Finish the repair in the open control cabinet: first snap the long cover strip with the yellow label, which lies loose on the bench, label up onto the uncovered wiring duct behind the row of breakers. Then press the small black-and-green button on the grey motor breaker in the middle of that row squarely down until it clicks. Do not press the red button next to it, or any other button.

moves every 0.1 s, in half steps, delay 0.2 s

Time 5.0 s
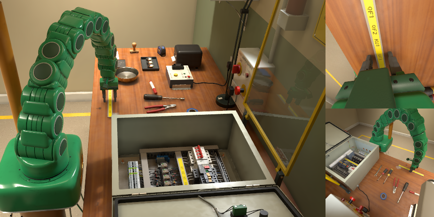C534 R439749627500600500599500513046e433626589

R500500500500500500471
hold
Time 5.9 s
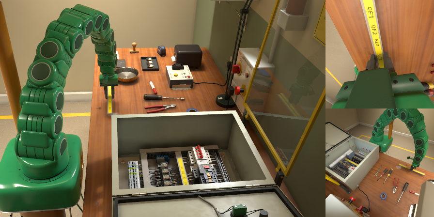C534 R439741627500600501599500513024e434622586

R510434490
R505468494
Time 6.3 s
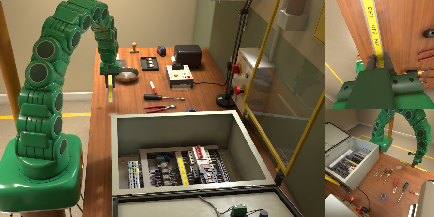C534 R441724625500600500599500513024e434608579

hold
R513484485
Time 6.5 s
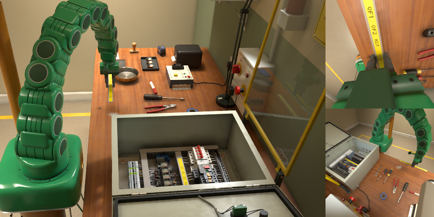C534 R441724625500600500599500513024e434608579

R532466466
R547450448
R558442436
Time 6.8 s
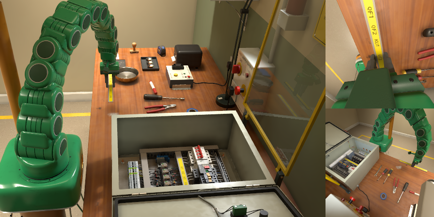C534 R442723624500600500599500513024e435607577

R564434432
R565434431
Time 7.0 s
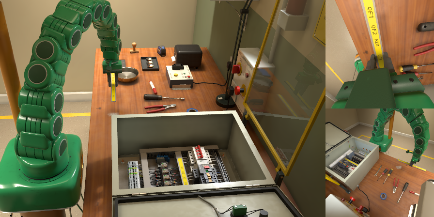C534 R447719618500600501599500513024e439602571

R563436430
R563436427
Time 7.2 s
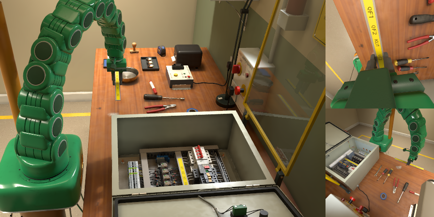C534 R455710609500600501599500513024e446594559

R564434428
R566432429
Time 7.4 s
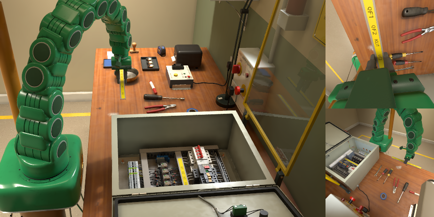C534 R460705604500600501599500513024e448591555

R567436428e543466417
R568442426
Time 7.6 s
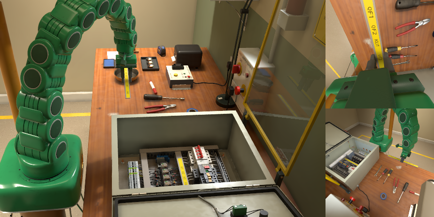C534 R467698596500600501599500513024e452587546

R571450426
R573460420
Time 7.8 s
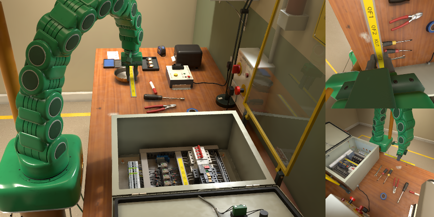C534 R474691588500600501599500513024e456583536

R573472417
R577480417
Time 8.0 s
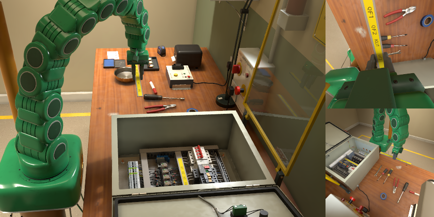C534 R481686580500600501599500513024e461580527

R578486416
R579492414
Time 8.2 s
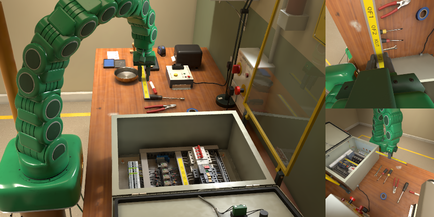C534 R491683569500600501599500513024e467578515

R578496413
R578498413
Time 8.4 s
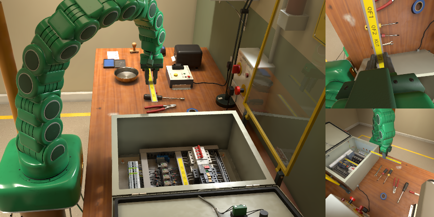C534 R497682562500600501599500513024e469579511

R577498415
R577498415
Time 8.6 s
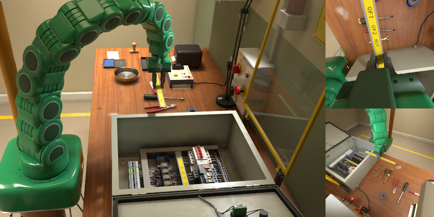C534 R507681551500600501599500513024e476580500

R578498413
R578498413e536520440
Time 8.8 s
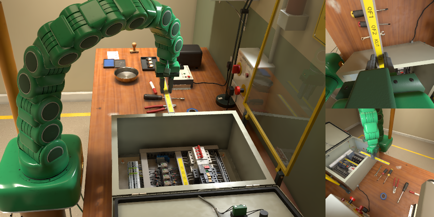C534 R513681544500600501599500513024e478581497

R578498413
R578498413
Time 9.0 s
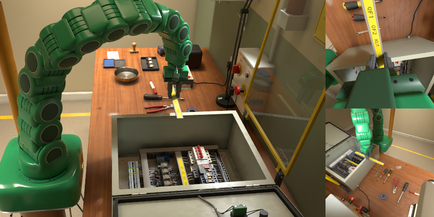C534 R523682532500600501599500513024e484583487

R577498415
R578498413
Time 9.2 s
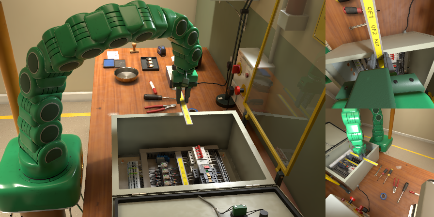C534 R530681526500600501599500513024e485585483

R578500413
R578502413
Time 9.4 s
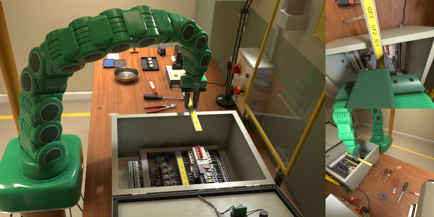C534 R540681514500600501599500513024e490587476

R577504415
R577510415
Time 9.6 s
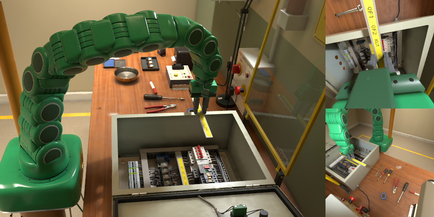C534 R548682505500600501599500513024e494590473

R571532423
R561558433
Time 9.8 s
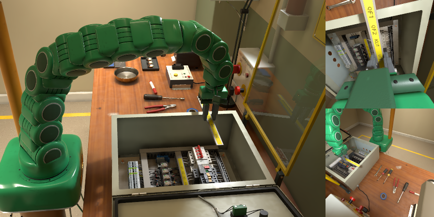C534 R556682496499600501599500513024e498592471

R541584453
R526598472
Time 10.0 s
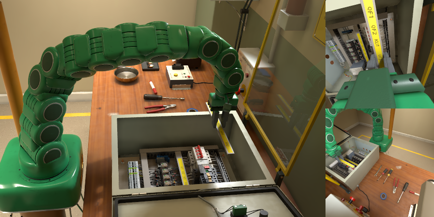C534 R562685490499600501599500513024e501595471

R512590487e521560495
R504572495e512548497
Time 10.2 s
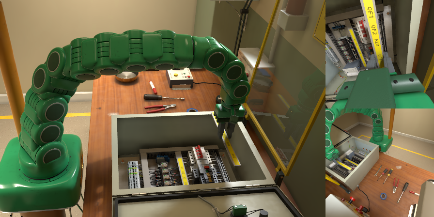C534 R566694484499600501599501513024e505601470

R502540501
R498514499500500500500
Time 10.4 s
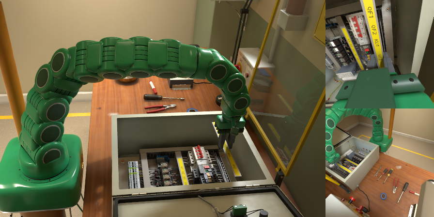C534 R568704483500600500599500513024e508608469

R498502499
hold
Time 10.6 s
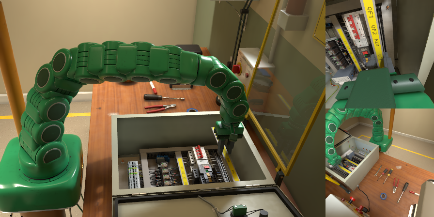C534 R568709483500600500599500513024e509611469

hold
hold
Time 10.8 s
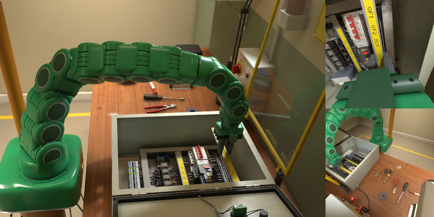C534 R568709483500600500599500513024e509611469

hold
R509530494
R517564490501500498500e529534501
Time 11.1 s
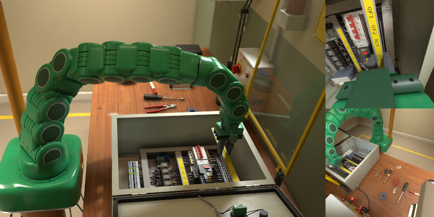C534 R568709483500600500599500513024e509611469

R519586487e533546499
R518590488501500496500
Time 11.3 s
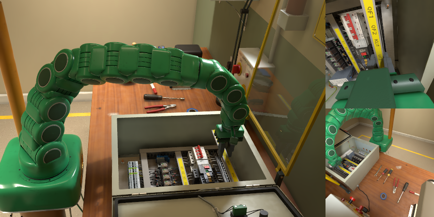C534 R569714482499600500599501513024e510613470

R512576494
R507552497
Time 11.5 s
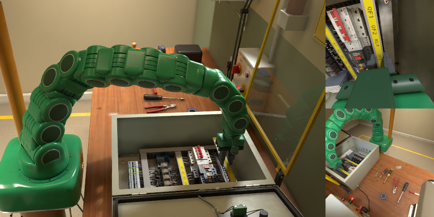C534 R571726480500600500599500513024e515621470

R503528500
hold
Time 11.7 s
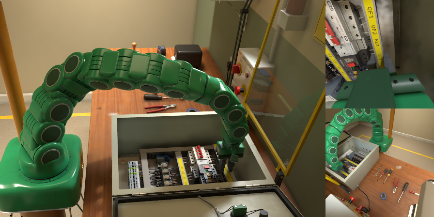C534 R572731480501600500599499513024e516624471

hold
hold
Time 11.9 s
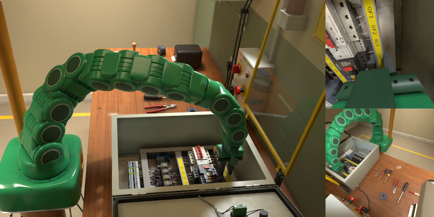C534 R572733480501600500599499513024e517626471

hold
R500500500
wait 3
R501502498
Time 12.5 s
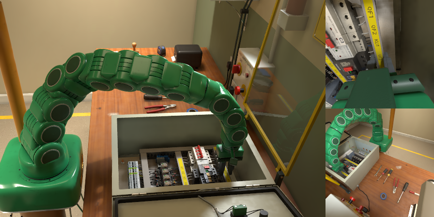C534 R572733480502600500599498513024e517626471

R501506498
R501510498
R500510500
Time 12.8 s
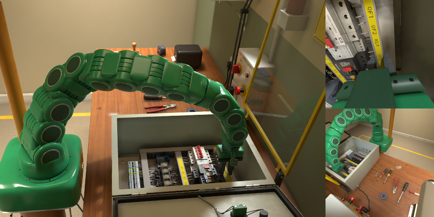C534 R572734480502600500599498513024e517626471

R500508500
R500506500
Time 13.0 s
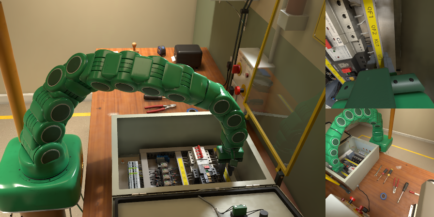C534 R573735480501600500599498513024e518627471

R501504498
hold
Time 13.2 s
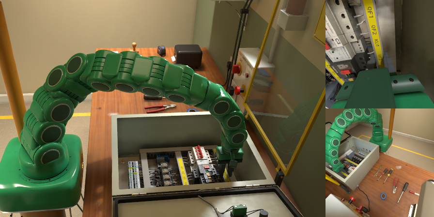C534 R573736480502600500599498513024e518627471

R502504501
R503504502
hold
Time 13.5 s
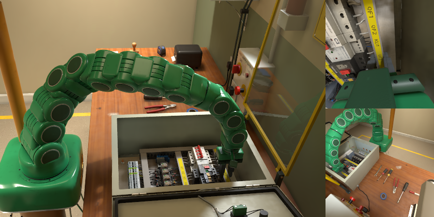C534 R573736480502600500599498512024e518628471

R498502499500500503500
R497502500
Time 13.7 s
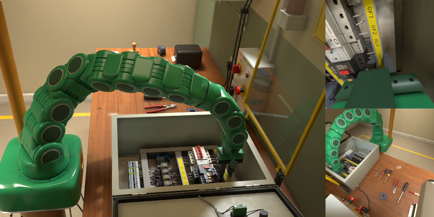C534 R573736480501600500599499512024e518628471

R498504499
R500508500
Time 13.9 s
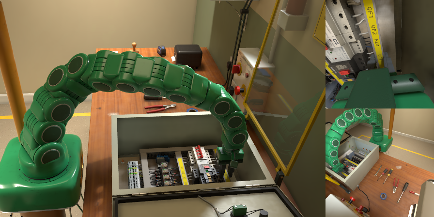C534 R573736480501600500599499512024e519628472

R499512502
R497516500
R497518500
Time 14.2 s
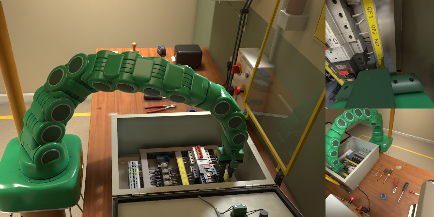C534 R573736480501600500599499512024e519628472

R497522500
R497522500
R500500500
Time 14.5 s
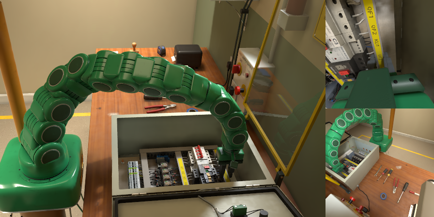C534 R573736480501600500599499512024e519628472

hold
hold
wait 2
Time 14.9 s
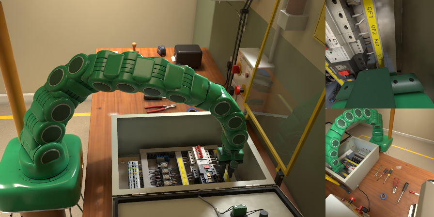C534 R573736480500600500599500512024e519628472

hold
R498496499
R498494499
hold
hold
hold
R500500500500500500500
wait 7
R500500500500500500514
hold
hold
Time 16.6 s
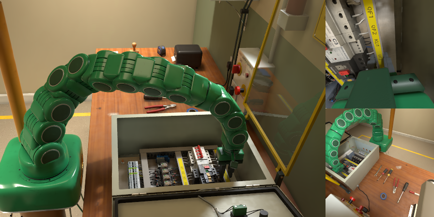C534 R573736480500600500599500512024e519628472

hold
R500494500
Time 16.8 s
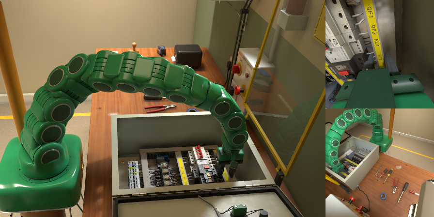C534 R573737480500600500599500512038e519628472

R500476500
R498456499
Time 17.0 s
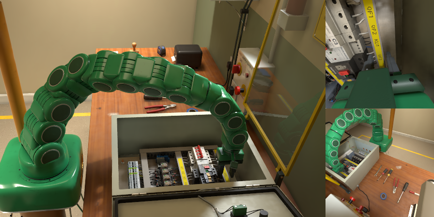C534 R573737480500600500599500512038e519628472

R492444497499500502500
R483444493496500502462
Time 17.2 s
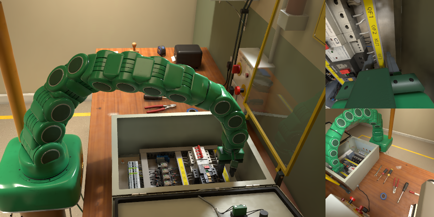C534 R573733480501600500599499512038e518625471

R467454484493500500500
R452464475490500500500
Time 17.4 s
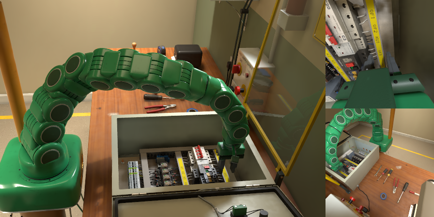C534 R572728480501600500599499512038e517622470

R441480472487500501500
R444494472488500499500
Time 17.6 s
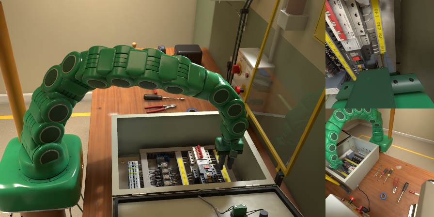C534 R569723478501600497599499512017e514617468

R458502480493500500500
R475506490496500502500
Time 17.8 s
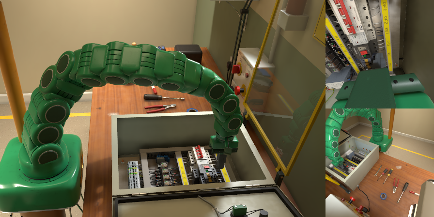C534 R561721475502600491599499513000e508611463

R489504495
hold
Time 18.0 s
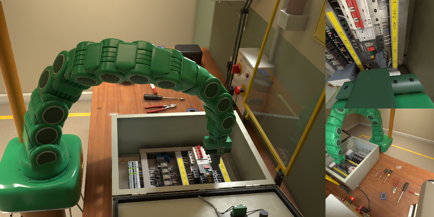C534 R558721473503599489599499513000e508610463

hold
hold
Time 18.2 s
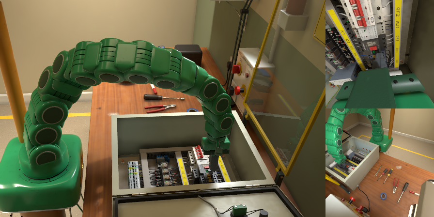C534 R557721473502599488599500513000e507610462

hold
hold
hold
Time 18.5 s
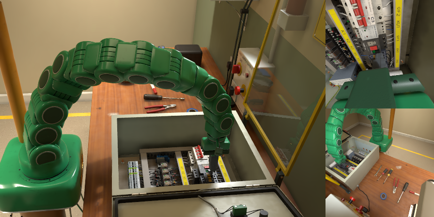C534 R557721473502599488599500513000e507610462

hold
R502504501
R504508501
R504510501
R502510501
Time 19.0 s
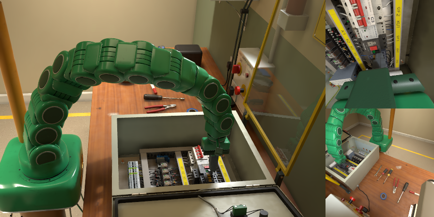C534 R557722473502599488599500513000e508611463

R500510500
R498508499
